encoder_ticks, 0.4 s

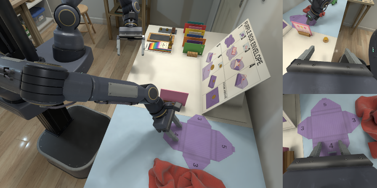R joints -1 76 27 68 77 -39 77, 698 -5 17, 62 5 -78, 8 -100 0, 56. L joints 39 19 2 125 51 51 35, 372 228 148, 36 -74 -57, -90 -43 0, 104. Torso joints 524. Base. Camera 715 -389 650, -28 60 -75, 90 43 1
2031,2913,2356,2827,2923,1608,2926,56,2496,2261,2070,3475,2631,2624,2446,104,524,0,0,2048

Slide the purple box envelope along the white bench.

2031,2896,2348,2887,2893,1598,2984,56,2495,2261,2070,3474,2630,2624,2448,104,524,0,0,2048
